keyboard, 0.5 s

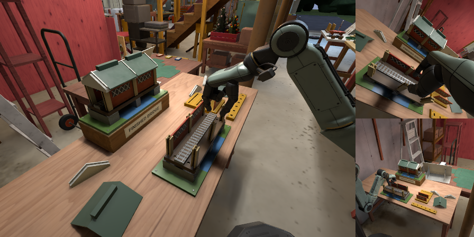R 132 298 463, -3 100 2, -84 -3 54, 15, tips 19 33 149, 20 80 150, 8 53 89, -13 49 80. Base. Camera 508, 1 59 81, 100 -2 0

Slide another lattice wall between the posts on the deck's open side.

> d1 f14 w2
